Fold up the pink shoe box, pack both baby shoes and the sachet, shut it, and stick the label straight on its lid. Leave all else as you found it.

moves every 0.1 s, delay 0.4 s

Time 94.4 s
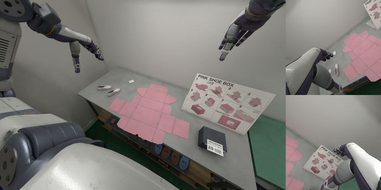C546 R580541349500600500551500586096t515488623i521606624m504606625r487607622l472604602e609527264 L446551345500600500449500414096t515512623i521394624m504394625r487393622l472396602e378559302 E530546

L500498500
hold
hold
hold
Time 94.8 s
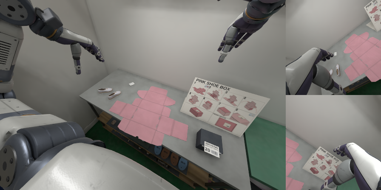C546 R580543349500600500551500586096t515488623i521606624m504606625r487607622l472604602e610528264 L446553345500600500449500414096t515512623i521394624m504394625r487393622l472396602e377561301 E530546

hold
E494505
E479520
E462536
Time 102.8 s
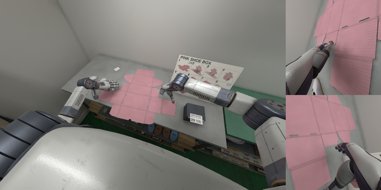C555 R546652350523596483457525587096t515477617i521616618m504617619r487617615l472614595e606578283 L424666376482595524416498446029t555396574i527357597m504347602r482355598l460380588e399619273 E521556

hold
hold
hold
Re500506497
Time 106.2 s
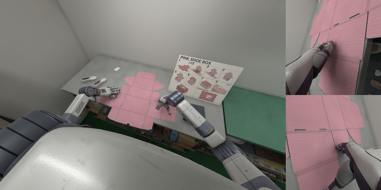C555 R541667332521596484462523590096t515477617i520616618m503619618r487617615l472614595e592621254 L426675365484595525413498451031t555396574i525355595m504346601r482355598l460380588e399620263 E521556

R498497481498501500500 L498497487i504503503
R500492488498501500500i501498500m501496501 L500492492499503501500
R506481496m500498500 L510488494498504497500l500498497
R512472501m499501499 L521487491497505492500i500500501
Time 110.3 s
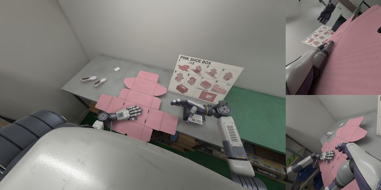C555 R553632311412523459460507591096t515477617i522616618m504617619r487617615l472614595e598625228 L480685328552575541420559493030t556396574i527356596m504346602r482355598l461380589e421629238 E521556

L502497508519500493500i500500499
L503497507519500493500i500501500l500501501
R500503506499499501500 L502497507519500493500t499500501i500499498l499496495
R500506516497498504500 L502497507517499494500t501500501i500499499
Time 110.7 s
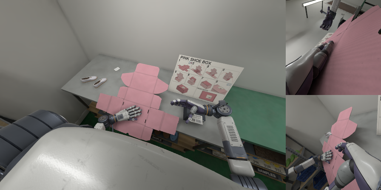C555 R553632311412523459460507591096t515477617i522616618m504617619r487617615l472614595e598625228 L481684331558558557425566509030t556396574i527356596m504346601r482355598l461379588e424631240 E521556

R497511530495495508500 L502498506513499496500
R492515543493493511500 L502499505507500498500i500499498l500498497
R481513546493491510500 Lt501501501i500499498l500501500
R467507540495492507500 Lt502501501
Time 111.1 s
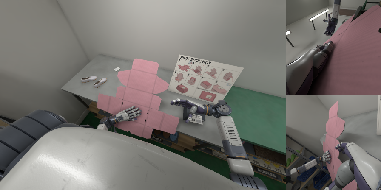C555 R553632313412521458459508591096t515477617i522616618m504617619r487617615l472614595e597625231 L482682334563537569432568526029t554396575i527357598m504347602r482355598l460379588e431634244 E521556

R456503532498493503500 L500500502l499498497
R451500526499494501500 Ll499496495
R452497522500494500500 Lt502501501i500499497
R458494517500495499500 Lt501501501i500499497
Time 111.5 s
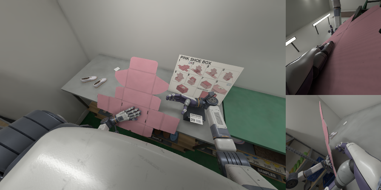C555 R549636327414507449449509586096t515477617i522616618m504617619r487617615l472614595e592623248 L482681334563531571433568530029t555396574i527357597m504347602r482355598l461380589e432634245 E521556

R470490510501497499500 L500501502499499501500i500498496l500501500
R484487502501498499500 L499501501497499502500t502501500i501497495
R495489499502499499500 L499502499492498505500t502501500i501497494
R501497501503500499500 L498504497487498508500t500501501i501496492l499496495
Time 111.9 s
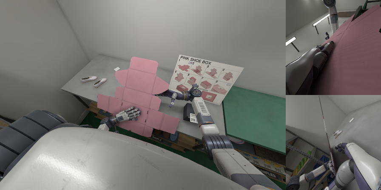C555 R529635337420504441441509580096t515477617i522616618m504617619r487617615l472614595e579619266 L482681334563531571433568530030t556396575i527357598m504347602r482355598l460379587e432634245 E521556

R502504504504500499500 L497504496483497509500i499503502l499496494
R502506505504500498500 L496504495482497510500i500501501m500501502l500496494e480491485
R502507505504499498500 L496504496482497510500m500501502l500497495e474489489
R502508504504499498500 L496504496483497511500t500499500i499504504e469488494
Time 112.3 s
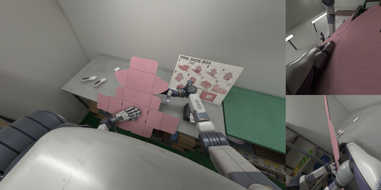C555 R525631337421507439440508579096t515477617i521616618m504617619r487617615l472614595e577619267 L482682334561538569430567524030t557396574i527356596m504347602r482355598l461381590e431634243 E521556

R501509504504499499500 L497504496482497511500i500501500l500498495
R501509503504499499500i501498501 L497504496482497511500t499499499i499505504m500503504l500500499
R500509503505499499500i501497501 L497505497481497511500t500500499i500502500m501504505l500500499
R500510502505499498500i501496502 L497505497481498511500t500500499i500505504r501503503l500500501
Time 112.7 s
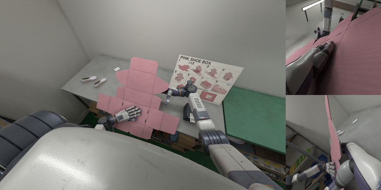C555 R526634339421512439440505579096t515477617i520618617m504617619r487617615l472614595e578618269 L480683331554559560423563508032t556397575i527355596m504345599r482354596l460378586e424631238 E521556

R500511501505499498500 L497504496481498511500i500504502r501503504
R500511500505499498500i502496502 L497504495481499511500i500502501m501505506r500504504
R500511500505499499500 L497504494481499510500i500503502
R500511499505499499500 L497504494480500510500i500503503m500506507r500504504e471486531
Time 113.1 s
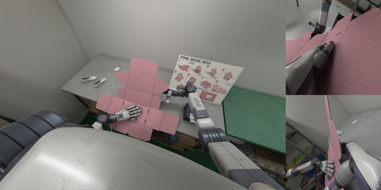C555 R526638340422517440439502579096t515477617i520618617m504617619r487617615l472614595e577617271 L479684328545577545416554493032t556396574i527355594m504344599r482353595l460377584e413626238 E521556

R499509495505499498500i503497501 L497504494481500509500i500503504e477487529
R496504488506499497500i503498501 L497503495483500509500m501507508r500504505
R493498480507499496500 L497504496488499507500i500503505r500504505
R491493473507499495500 L497504497493500506500
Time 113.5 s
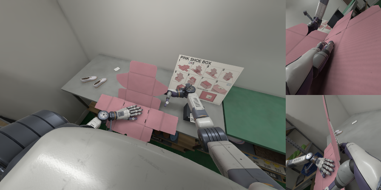C555 R526642340423522440438499579096t515477617i520616618m504617619r487617615l472614595e576616271 L477684325537589526411542481032t556396574i527356593m504344599r482354596l460377585e402621244 E521556

R490492470508499493500i501499501 L498506498496500504500i499503505m500508509
R489493470508498492500 Li500502503
R488496470509498491500 Li500504504
R488499470509498491500i500498501e512509472 Li499504505m500509509r500505506
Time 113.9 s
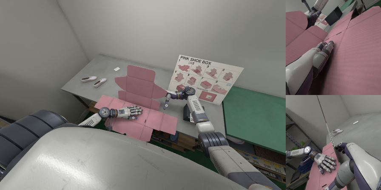C555 R525644335425531442438495578096t515477617i522616618m504617619r487617615l472614595e577620267 L477684323531595510409533475032t556396574i527355595m505344599r483354596l460377585e396618253 E521556

R488503469510497491500i500499500 Li499504505m500509510
R489506470510497492500 Li499504505m500510510
R489509471509497491500 Lm500510510r500504505
R490512473509497491500 Li499504505r500505505
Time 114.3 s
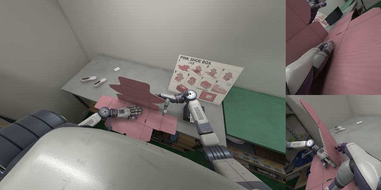C555 R520642322431547446436493576096t515477617i522615619m504617619r487617615l472614595e582627251 L477684323531595509409533475031t556396574i527356595m505345600r483354597l460377585e395618253 E521556

R491514475508497491500i500499501 Lm499510510r500506506
R492516478507497492500 Lm499510511r500507507
R494512485505497494500 Li499503503r499504504
R497507493503498497500i499500500 Ll499500500
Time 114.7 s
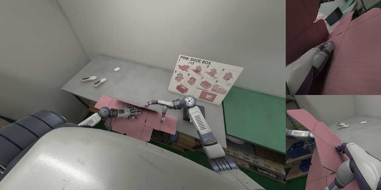C555 R517645312438560450433492573096t515477617i522616618m504617619r487617615l472614595e585628243 L477684323531594509409533475031t556396574i527356596m505346600r483355597l460377585e395618253 E521556

Lm500511511
R500502500i500501499 Li500505504m500510511r500505505l498499498
Rm500497501 Lm500511511l498499497
R500500502t500504503i500493504m500492504r500494504l500494504 Ll497498497
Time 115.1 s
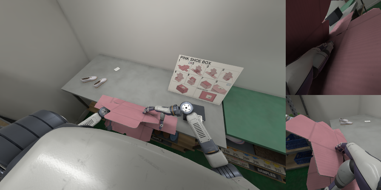C555 R514650305446570454429492570096t515477617i521615619m504618618r487617615l472614595e586630236 L477684323532594509409533475031t556396574i526356596m504345601r482355597l462378587e395618253 E521556

R503495511499500503500t500512506i500489506m500487507r500488506l500489508 Li500505505m501512511
R508490523498500506500i500489507m500486507r500488506l500490507 Lr501505505l497499498
R513486537497501508500i500488504m500486504r500488503l500491506 Lm501512512l497497496
R516484546496501508500t500509502i500489502m500487501r500489501l501491505
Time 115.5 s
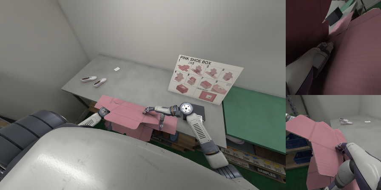C555 R514650304446571454429491570096t515477617i521616618m504619618r487617615l472614595e587630235 L477684323532594509409533475030t556396574i526357596m504345601r482355597l461379587e395618253 E521556

R516488547494502506500t500507502i500489501m500489500r500495500l500496502 Li500504505m501512512r501505505l500498498
R514494543493502505500i500497499m500494500r500495500l500497502 Lr500505506l501500501
R513501540493502504500t500503500i500498499m500497500r500497500l500498501 Li500504505m500512512r500505506l502501502
R516505537493501503500t500505500i500499500r500497500 Li499504505r500505505
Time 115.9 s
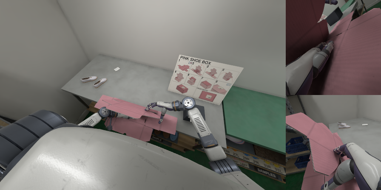C555 R517646314440565453431488571096t515489623i521602626m504603625r487603622l472601604e586629241 L477684323531594509409533475030t556396574i527357597m504346601r482356598l459377584e395618254 E521556

R529508527494501502500t500506501i500496501m500498500 Lr500504504l501500500
R544508513495501502500t501514501i500492501m500496500 Li499503504l500501500
R559506496t500501500i500499500m500500501 L497507498
R563502483t500497499i500502499m500501500 L498504498r499503504
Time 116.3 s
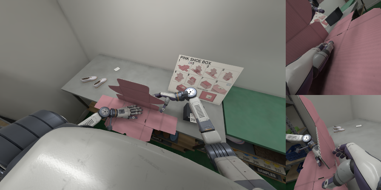C555 R523643330435556449433489574084t515496624i521595625m504595625r488596622l472596607e583624256 L477683323532594510409533475030t556396574i527357597m505347602r483356598l460376585e395618253 E521556

R557501468499502500500 L498500498m499512512
R546501456498504502500i500502500 L498496498i499504504l500499500
R522501444497506503500 L497491499i499504504
R501501435497508504500 L497487499i500502502r500500499
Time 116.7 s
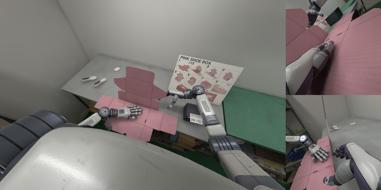C555 R544646332433552447434492575075t515503625i521592626m504594626r488595622l472596607e590618260 L477683323531594509409533475029t556396574i527357598m505347602r483356598l460378585e395617253 E521556

R485501431497509505500 L497485500499501503500i500497497m500508508r500498497
R481501431497510506500e501507415 L496484501i501496495r500497496
R480501432497510506500 L494484502499502502500i501496495m500496496
R480502432497510506500 L491484504499503503500m500492492l500500499
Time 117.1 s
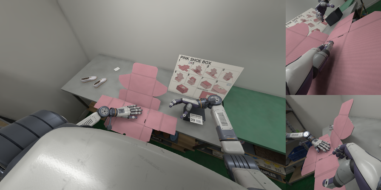C555 R555646315429549450439492579080t515499624i521594625m504594625r488595622l472596607e597622245 L476680323529595508408530474025t556396574i526361602m504353608r482359602l460377585e393616253 E521556

R479506433497510506500 L488483506500505505500i500499499m500492492
R477512435498510507500 L483482508500506506500m500493492l500501500
R475527444500512507500 L480482509499507506500l500500501
R473542456502513507500 L478482510499508507500
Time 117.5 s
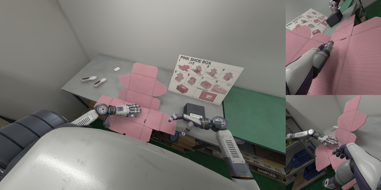C555 R547646286418541460453491588080t515499624i521594626m504594625r488595622l472596607e597624204 L474673323526596506407527476026t556396574i527357597m504354610r482356598l460377585e389612256 E521556

R473555469504514506500 L478482510499509507500
R473561479505514506500 L478482511499509507500l500500499
R470562485506514505500 L478482511499508507500l500499498
R465559490506513505500 L477483511499508507500
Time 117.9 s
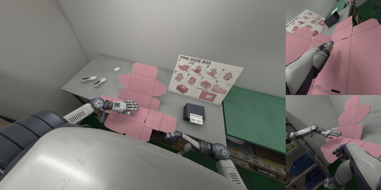C555 R537655265409533474468487594080t515499624i521594626m504594625r488595622l472596607e586620178 L466667326519598504403519485029t556396574i527357597m504347602r482356598l460377585e383605263 E521556

R455547500505510503500 L477485513499508507500l499498498
R446533511504507502500e469514519 L479489515499508507500
R439517521e489512520 L487498518499506506500
R438508525e497511520 L494507518499504504500l500499499
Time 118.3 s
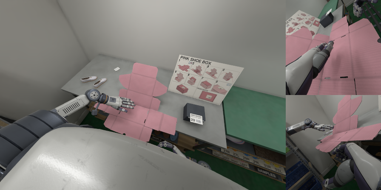C555 R525678259404527494488479597080t515499624i521594626m504594625r488595622l472596607e565624175 L457659330509600502401510496030t556396574i527357597m504347602r482356598l461378587e378597270 E521556

R439502527e487510521 L501512515
R444500526e476509521 L502512511
R454499521e476506518 L502510507
R467499514 L501507504
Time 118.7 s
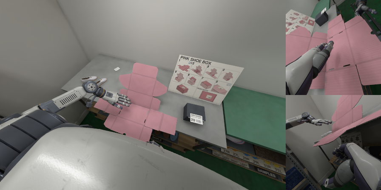C555 R506686264403525501494475597080t515499624i521594626m504594625r488595622l472596607e557628181 L452657336502600500400502504030t556396574i527357597m504347602r482356598l460376584e377594276 E521556

R483500508 L502504503
L502501501
L501500500
hold
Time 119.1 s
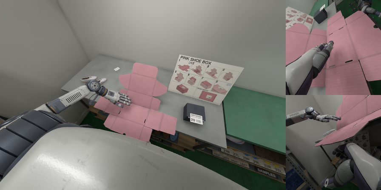C555 R486687273403525500494475597080t515499624i521594626m504594625r488595622l472596607e551632189 L452661340502600499400502505030t556396574i527357597m504347602r482356598l460376584e381598280 E521556

hold
Lt504502501l500500499
Lt523521509i498504503m500502502r501500500
Lt529553526i496508507m500506504r502503503l502499499
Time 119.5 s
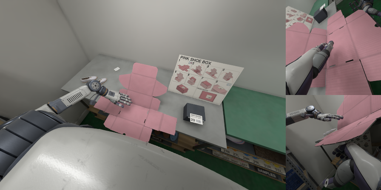C555 R483687274403525501494475597080t515499624i521594626m504594625r488595622l472596607e548632191 L452662340502600500400502505030t556396574i527357597m504347602r482356598l460376584e381599280 E521556

Lt509585537i495509507m500517506r504509505l505498498
Lt466602532i496509507m500518504r504509505l507498498
Lt432590510i498506504m500511501r503509503l507499499
Lt444554497m500504499
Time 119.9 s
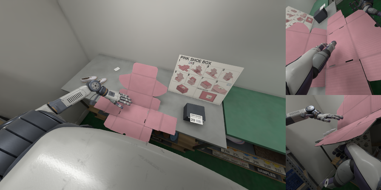C555 R483687274403525501494475597080t515499624i521594626m504594625r488595622l472596607e548632191 L452662340502600500400502505046t576416584i525361600m504350604r483356598l461377586e381599280 E521556

Lt470526490m500503500r501503501
Lt490510493m500503500
Lt498505494
Lt498499500i500506505m500506505r500505504l502503504
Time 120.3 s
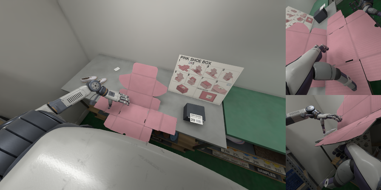C555 R483687274403525501494475597080t515499624i521594626m504594625r488595622l472596607e548632191 L452662340502600500400502505096t526526614i521370607m504367608r487368604l468375583e381599280 E521556

R496499501 L500504500t499489509i500513511m500512510r500513510l503509510
R491499503 L499508500t498488509i500513510m500512510r500513510
R487499504 L498511500t499489507i500507505r500511508l501510509
R487499504 L498511500t500494503i500506503m500506503r500505503l500505504
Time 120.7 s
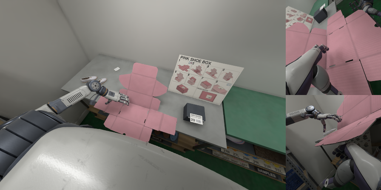C555 R483687274403525501494475597080t515499624i521594626m504594625r488595622l472596607e548632191 L452662340502600500400502505096t517536607i521371608m504371609r488370605l469376584e381599280 E521556

R487499504 L499511499t500496502m500504502r500503502l500503503
R488499504 L499511499t500501500m500502500
R487499506 L499511500500500501500t500497501i500508503m500505502
R487498507 L499510500t500504498i500500501m500500501
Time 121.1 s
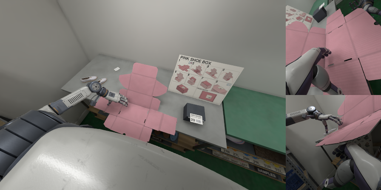C555 R479686275403525501494475597080t515499624i521594626m504594625r488595622l472596607e546632192 L452666340502600500400502505096t515522617i521383618m504383619r488384616l472387596e382600280 E521556

R487498509 L500509500500500502500t500497501i500499500m500499500
R488497509 L500510500500500503500t500488504i500503501m500502501
R489495509 L500513499t500478506i500510503m499505501
R490493508 L500514499500500504500t500485504i500507502m499504502
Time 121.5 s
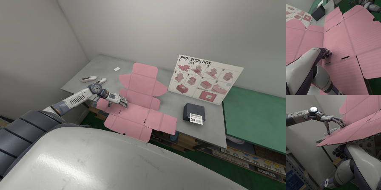C555 R474686278403525501494475597080t515499624i521594626m504594625r488595622l472596607e542633194 L452669340501600500400501505096t515520618i521390621m505388621r488385617l472388597e383602280 E521556

R493484504499500499500 L500515499499500504500t500492502i500501501m499502502
R495475500498500499500 Lt500495501m499501502
R497469497496500498500e517496479 Lt500497501i500499500
R499467499496500498500e521497483 Lt500498501m499500502
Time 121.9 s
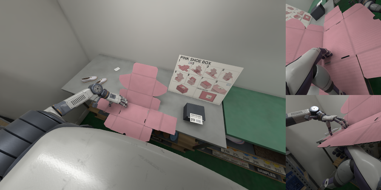C555 R470684281403525501494475597080t515499624i521594626m504594625r488595622l472596607e540633197 L452670341501600501400500505096t515516620i521391621m505388620r488385617l472388597e384602281 E521556

R500466502496500497500e524499488 Lt499500500i500498499
R501466506496500497500e532502497 Lt500501500i500497499m499499502
R502468510495500497500e543505509 Lt500502499
R504469514495500497500e540505516 L498515499496500504500m499498501
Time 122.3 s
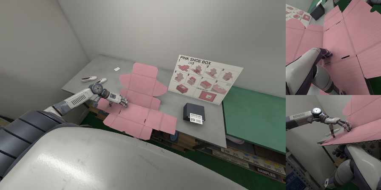C555 R468675280404527500493478597080t515499624i521594626m504594625r488595622l472596607e543632193 L452670341500600501400500506096t515516620i521391622m505388620r488385617l472388597e384602281 E521556

R505471518494500496500e522504513 L498515500493500504500t500502499i500498499
R506472521494500496500 L498515500489500504500t500501500
R506475525494500496500m501502500 L498514500487500503500t500498501i500501500
R508479527493500496500e484503510 L497514501485500503500t500494502i500503501m499499503
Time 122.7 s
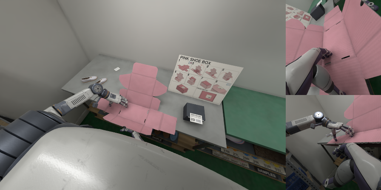C555 R469661282405531498493485599079t515499624i521594626m503593625r488595622l472596607e559633193 L452670341501600501400501505096t515517619i521389621m505389619r488385617l472388597e384603281 E521556

R509483530492500496500e493505520 L497514501485500503500
R510486532491500495500m501503500e502507528 L498514500485500503500i500502501
R510490533491500494500e509508536 L498515499485500502500m498500502
R509492534490500493500e513507541 L499515499486500501500
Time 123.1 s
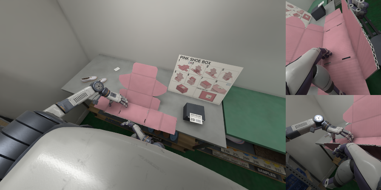C555 R471652289406534495492492599079t515499624i521594626m503593625r488595622l472596607e557633195 L452670342501599490400501505096t515518619i521388620m505389619r488385617l472388597e386604284 E521556

R509497535489500493500e517505547 L499515498489501502500t499497501i500499500
R509501534489500493500m500499500e519503549 L499515497493501502500t499499500
R508504523492500495500e520500535 Lt499500500i500498499m498499501
R508504508497500498500e522498515 L499515495498500502500t498501500
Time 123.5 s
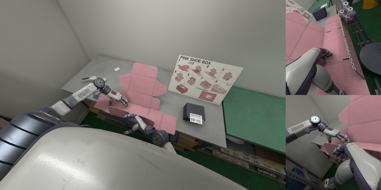C555 R475647301409541490492506600080t515499624i521594626m505596625r488594622l472596607e558636208 L452669342501596472400503505096t516516620i521391621m506388620r488385616l472388597e391606291 E521556

R509504482504500503500e530495486 L499515494500500502500t498502500i500498499
R513503462511500507500r500502499e538492463 L499515494503500503500
R518505450513500508500e547486453 L498515494507500503500t498502499
R524509451512500507500r499501500e552480460 L498515493510500503500
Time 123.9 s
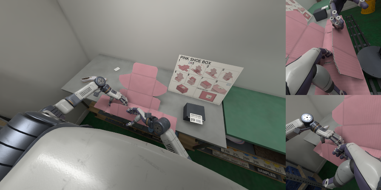C555 R478647308412545486493516598080t515499624i521594626m505595625r488594622l472595607e565637221 L452669342501595468400503505096t517517620i521389621m507388620r489384616l472388597e392607292 E521556

R527513459511504505500r499501500e548476464 L498515494511501504500m497497501
R528516467510509504500e537476465 L498515495510501504500t499500500
R522514478509514502500m499500500r500499500 L498515495507501504500t499497501i500501500m497499502
R516514488508517499500 L498515496505500504500t499495502i500502501
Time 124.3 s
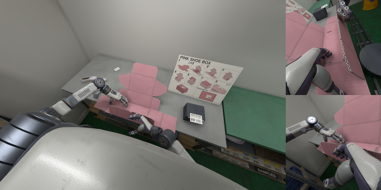C555 R484648292408539493492500600080t515499624i521594626m505595625r488595621l472595607e582632207 L452669342501598478400502505096t516518619i521388620m507388619r488385617l472388597e389606289 E521556

R512513495508519498500 L498515497503500504500
R510513496508520498500 L498515497502500504500t500494502i500502501
R511514496508520498500 L498515498502500504500t500495501i500501500
R511513497508520497500 L498515498502500504500t500497501
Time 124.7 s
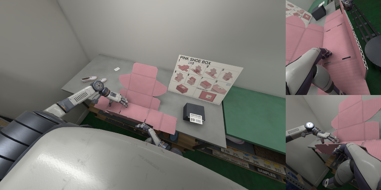C555 R494654283408537513509487599080t515499624i521594626m504594626r487595621l472596607e588625192 L452670342501600491400501505096t515518619i521389621m506388619r488385617l472388597e386604284 E521556

R512514498508520497500 L499515498503500504500i500499500
R513514500508518497500 L499515498503500503500t500496501i500501500
R519514510508507498500 L499515497505500504500t500495502m498500503
R525512523507494497500 L499515498507500504500t500496501i500501500
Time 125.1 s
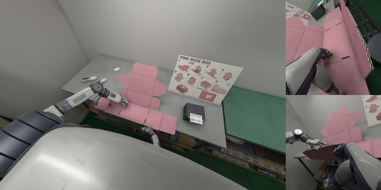C555 R498658282416536540533476591080t515499624i521594626m504594626r487595621l472596607e578623179 L452670341500600497400501505096t515517619i521389621m506387619r488385617l472388597e385603282 E521556

R526509535505486497500 L499515498508500503500
R519506540502483498500 L499515498508500503500t500495502
R504503538498485500500 L499515498507500503500
R491501534495487501500m500502499 L498515498506500503500t500496502
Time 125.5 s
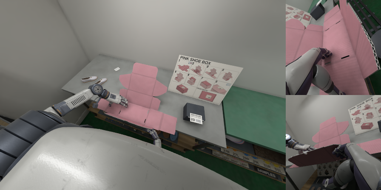C555 R506663285422534553542465584079t515499624i521594626m504594626r487595621l472596607e579624182 L452670342500600506400500505096t515517619i521389620m505387619r488385617l472388597e384602280 E521556

R481498525493492502500 L498515499504500504500t500497501m499499501
R477497518493495503500 L498516500502500504500t500498500i501499500
R482497510494498502500i500502499 Lt501499500
Lt501500500m500498500
